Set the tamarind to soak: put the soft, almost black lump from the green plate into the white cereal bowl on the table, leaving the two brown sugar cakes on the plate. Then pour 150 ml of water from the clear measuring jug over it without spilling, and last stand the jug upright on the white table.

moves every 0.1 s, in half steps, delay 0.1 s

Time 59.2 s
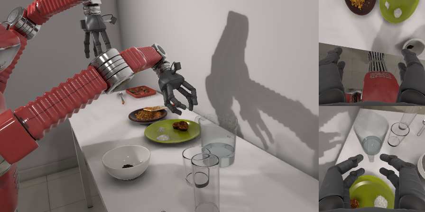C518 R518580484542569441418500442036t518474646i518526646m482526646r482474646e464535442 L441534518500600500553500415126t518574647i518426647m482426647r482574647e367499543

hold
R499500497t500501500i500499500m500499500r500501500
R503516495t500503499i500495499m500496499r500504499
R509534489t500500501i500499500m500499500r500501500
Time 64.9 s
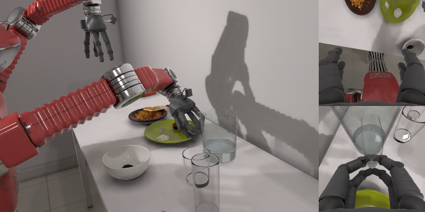C518 R525601476540570441417500444000t519494644i518504645m482506645r482496645e472544435 L441534518500600500553500415126t518574647i518426647m482426647r482574647e367499543

R497472498
R498480499498500496500
R497486501
R497490501
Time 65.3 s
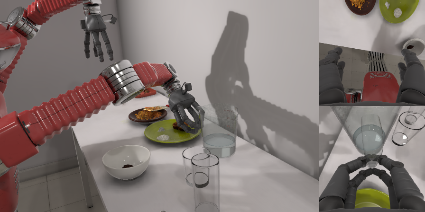C518 R525597475540570441417500444000t519494644i518504645m482506645r482497645e471542435 L441534518500600500553500415126t518574647i518426647m482426647r482574647e367499543

R498492499497500498500
R498494499
hold
hold
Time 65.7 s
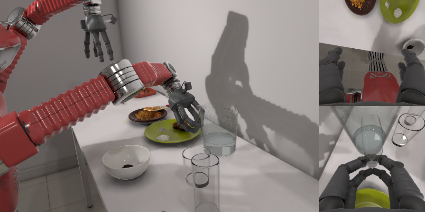C518 R525596475540570441417500444000t519494644i518504645m482506645r482497645e471542435 L441534518500600500553500415126t518574647i518426647m482426647r482574647e367499543

hold
R496494499
hold
hold
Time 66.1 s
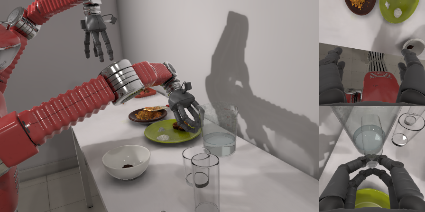C518 R525596475540570440417500444000t519494644i518504645m482506645r482497645e471542435 L441534518500600500553500415126t518574647i518426647m482426647r482574647e367499543

hold
R493490503500502500500
R487486506502504501500
R483484508503506502500
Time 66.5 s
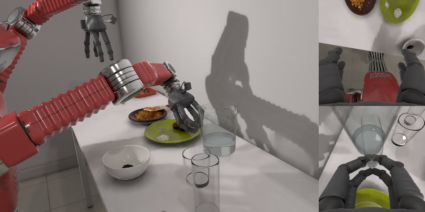C518 R525596476540570441417500444000t519494644i518504645m482506645r482497645e471542435 L441534518500600500553500415126t518574647i518426647m482426647r482574647e367499543

R479482510505508503500
R477480514507510504500
R476478515508512505500
R474476514508514505500
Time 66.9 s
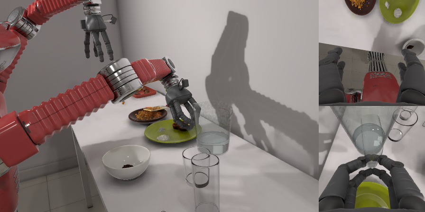C518 R521594478534574442414499449000t519494644i518504645m482506645r482497645e470541436 L441534518500600500553500415126t518574647i518426647m482426647r482574647e367499543

R470474516510514507500
R465472518512516508500e491482506
R462468518514518507500e488474504 Le500500500
R461466520516520508500e490476501 Le500502500
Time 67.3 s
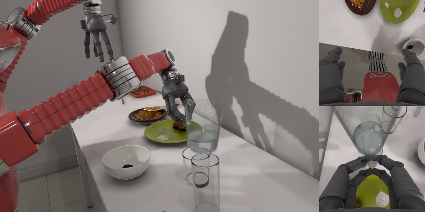C518 R515590482523581446409498458000t519494644i518504645m482506645r482497645e469539438 L441534518500600500553500415126t518574647i518426647m482426647r482574647e367499543

R461468520518520509500e495482497
R459466519518520509500e495476492 Le500500500
R456464517520520510500e492470487
R453470517520520510500e498476482
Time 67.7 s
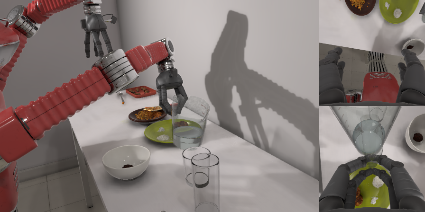C518 R507584486511590457404497471000t519494644i518504645m482506645r482497645e467533437 L442533518500600500553500415126t518574647i518426647m482426647r482574647e366497543

R457460518521522509500e500470471
R453462510522522507500e509478465 Le503506499
R455462511523522505500e507476459
R455470511521520504500e510482456
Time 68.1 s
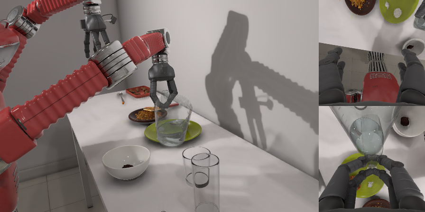C518 R497578490499596471401494485000t519494644i518504645m482506645r482497645e468528431 L441534518500600500553500415126t518574647i518426647m482426647r482574647e367498543

R453464510521520504500e507474452
R451464506522518503500e507478452
R456468505521516501500e505478453
R459476504518516502500e504484457
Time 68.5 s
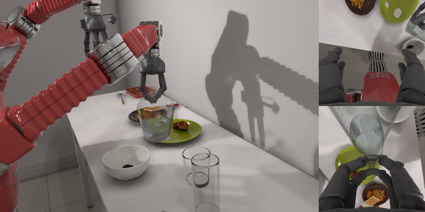C518 R489573493494599486400493496000t519494644i518504645m482506645r482497645e470523421 L441534518500600500553500415126t518574647i518426647m482426647r482574647e367498543

R463472505516514501500e500482460
R463474502514514500500e500486464
R468478501513512499500e502492468
R473482501510510499500e502496471
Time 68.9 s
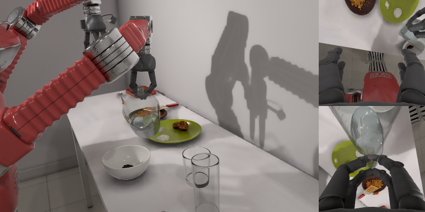C518 R481569494493600501400493506000t519494644i518504645m482506645r482497645e471520413 L441534518500600500553500415126t518574647i518426647m482426647r482574647e367499543

R476484501510508499500
R478484500507506500500
R482488498504504501500
R487490498504504501500
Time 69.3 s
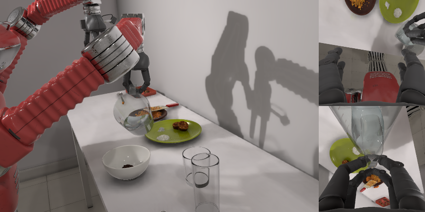C518 R476566495494599511401493513000t519494644i518504645m482506645r482497645e471519407 L441534518500600500553500415126t518574647i518426647m482426647r482574647e367499543

R489490498504504501500
R494490498
hold
hold
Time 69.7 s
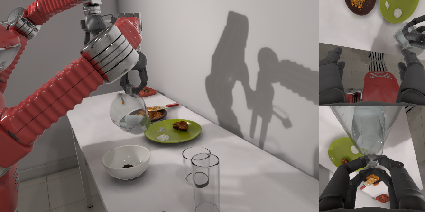C518 R474565495494599515401492515000t519494644i518504645m482506645r482497645e472518405 L441534518500600500553500415126t518574647i518426647m482426647r482574647e367499543

hold
R497494498
hold
hold
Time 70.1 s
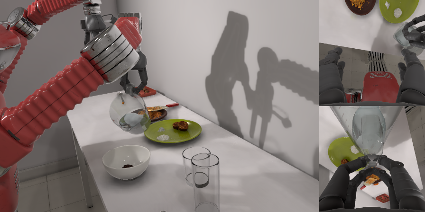C518 R474565495494599515401492515000t519494644i518504645m482506645r482497645e471518405 L441534518500600500553500415126t518574647i518426647m482426647r482574647e367499543

hold
hold
R498498496500500500500
R498504496502500501500
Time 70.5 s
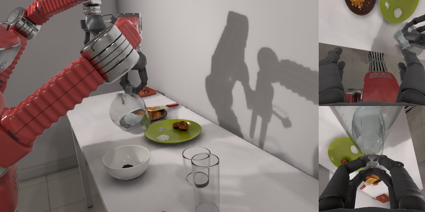C518 R474565495494599515401492515000t519494644i518504645m482506645r482497645e471518405 L441534518500600500553500415126t518574647i518426647m482426647r482574647e367499543

R497510493504500501500
R495512492506500499500
R497512491506500499500
R498512492506500499500
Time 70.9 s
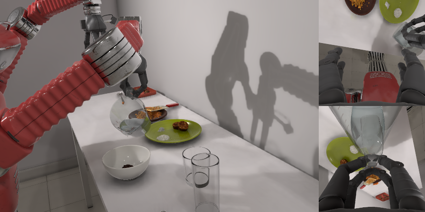C518 R473568495494598519401491515000t519494644i518504645m482506645r482497645e473520402 L441534518500600500553500415126t518574647i518426647m482426647r482574647e367499543

R498510492506500499500
R495508492506500499500
R497502491506500499500
R498500492506500499500
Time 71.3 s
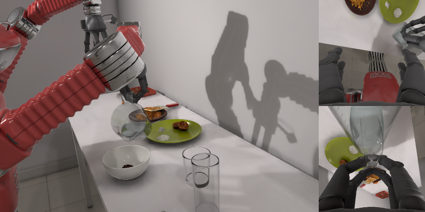C518 R473571493495597524401492515000t519494644i518504645m482506645r482497645e474522398 L441534518500600500553500415126t518574647i518426647m482426647r482574647e367499543

R497496493504500501500
R498494496503500499500
R496492495503500499500
R497490493
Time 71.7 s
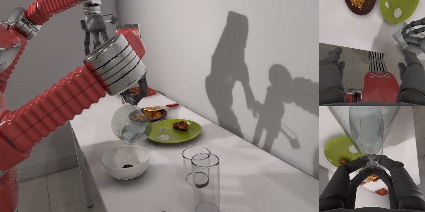C518 R473572492496596528401491514000t519494644i518504645m482506645r482497645e475523394 L441534518500600500553500415126t518574647i518426647m482426647r482574647e367499543

R499490494503500499500
R498490496
R498492496503500499500
R498492496
